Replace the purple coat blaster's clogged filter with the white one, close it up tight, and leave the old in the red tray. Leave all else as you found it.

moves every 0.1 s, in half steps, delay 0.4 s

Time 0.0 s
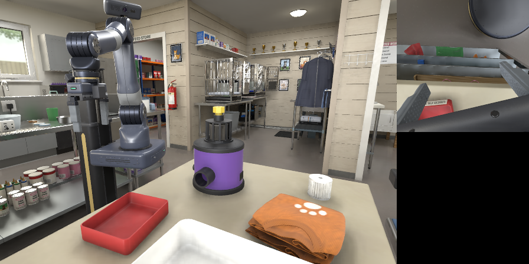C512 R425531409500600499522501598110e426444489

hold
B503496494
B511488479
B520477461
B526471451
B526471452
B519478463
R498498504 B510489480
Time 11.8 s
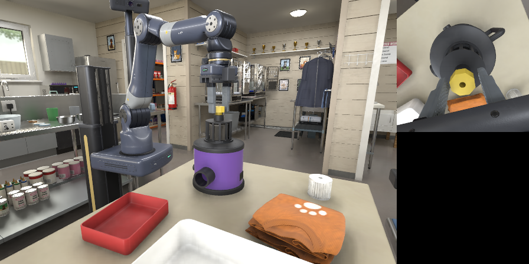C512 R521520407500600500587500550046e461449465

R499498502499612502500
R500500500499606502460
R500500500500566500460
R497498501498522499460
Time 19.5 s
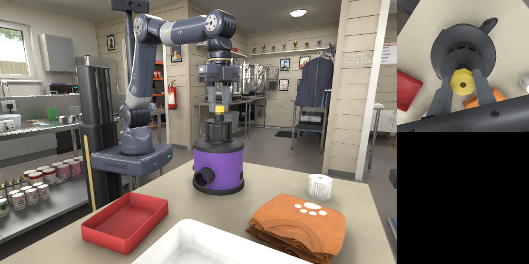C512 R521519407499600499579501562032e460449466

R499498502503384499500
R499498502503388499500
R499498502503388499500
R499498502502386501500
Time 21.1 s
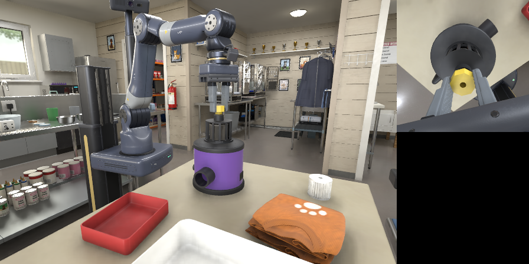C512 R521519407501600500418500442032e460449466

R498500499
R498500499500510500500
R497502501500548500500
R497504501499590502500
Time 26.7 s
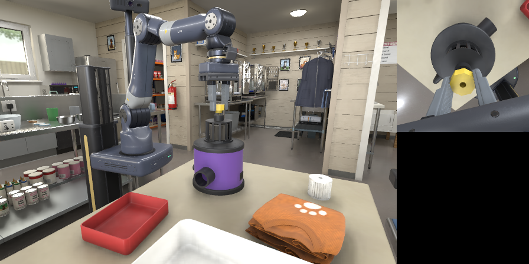C512 R521518407500600500418500443032e460449466

R504448500500522500500
R521452502500538500500
R541474502500554500500
R562510501500572500500
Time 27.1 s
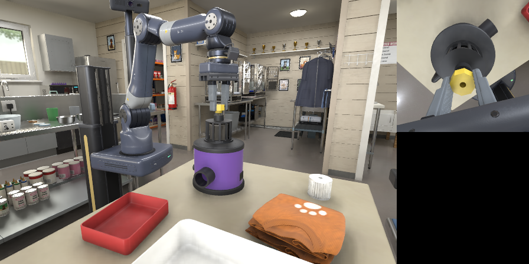C512 R521518407500600500418500443032e460449466

R575544501500586500500
R574564503500594500500
R570572503500598500500
R564576502500598500500
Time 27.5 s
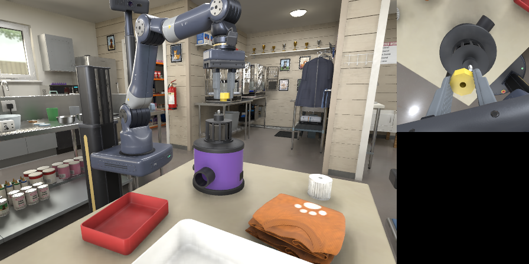C512 R527510408500600500403500474032e466452463

R559582502500602500500
R552586503498602499500
R547586503498602499500
R543590503498604499500
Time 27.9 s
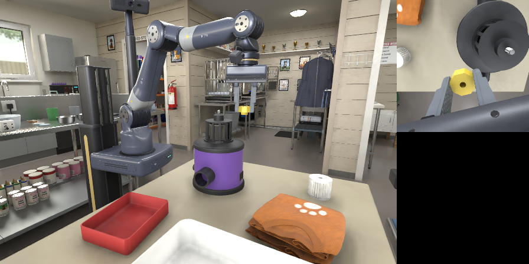C512 R544524408500600500410500543032e478460458

R539594501500604500500
R529594501500604500500
R520592501498600499500
R510584503498578499500
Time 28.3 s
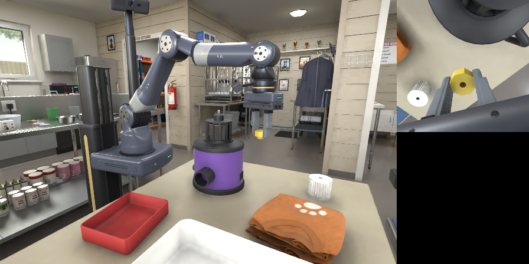C512 R555544409500600500465500594032e488469455

R502572501500552500500
R497550501501528498500
R497530501
R497512501
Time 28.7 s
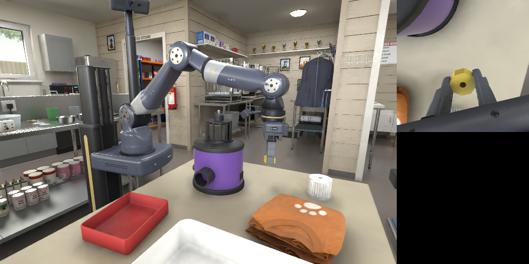C512 R562565409499600500539500592032e495478452

hold
hold
R500500500
R500498500500500500518
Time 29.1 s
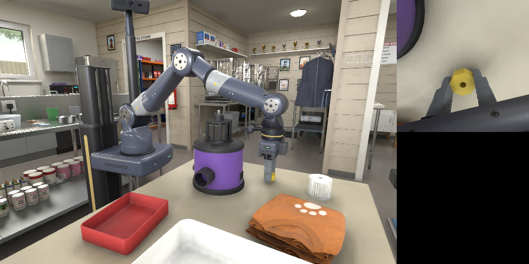C512 R562574409500600500554500584033e497481451

hold
hold
hold
hold
hold
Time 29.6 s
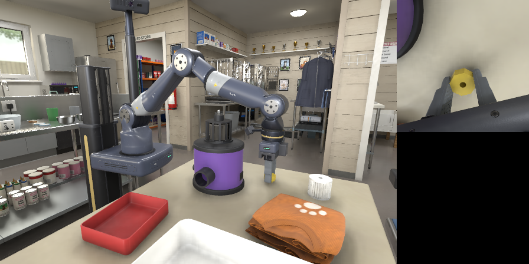C512 R562574409500600500555500584038e497481450

R497468501
R497436501
R494410499
R489398499
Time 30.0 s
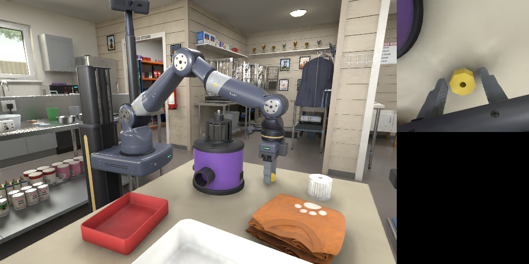C512 R562574409500600500554500584050e497481450

R480392499500502500500
R471396499500504500500
R461400499500504500500
R452402499499506502500
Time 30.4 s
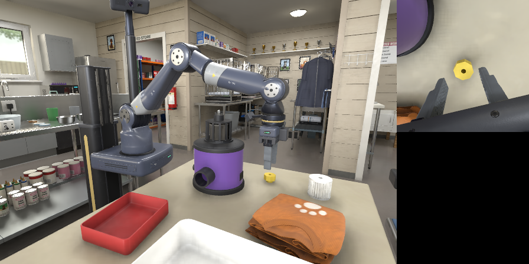C512 R561557409500600500554500584050e493474453

R443406499501506503500
R434412499502508501500
R423420498500510500500
R415430497500512500500
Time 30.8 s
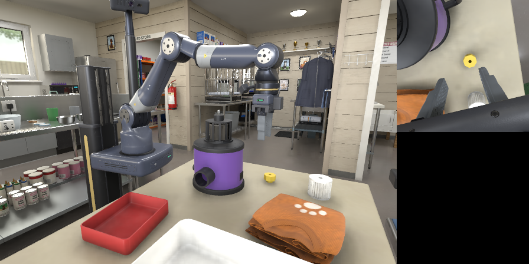C512 R553535408500600499557500582050e484465456

R408444498500512500500
R408462498500514500500
R427488500500512500500
R453512500
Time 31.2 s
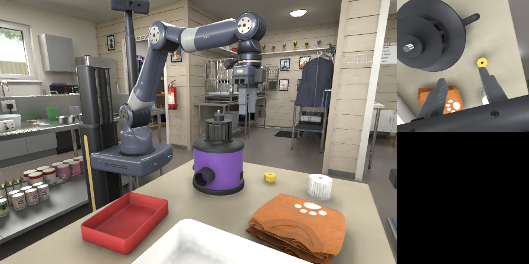C512 R537517408500600500563500578050e471455461

R478514500501504503500
R492504498
R498500499500500500500
hold
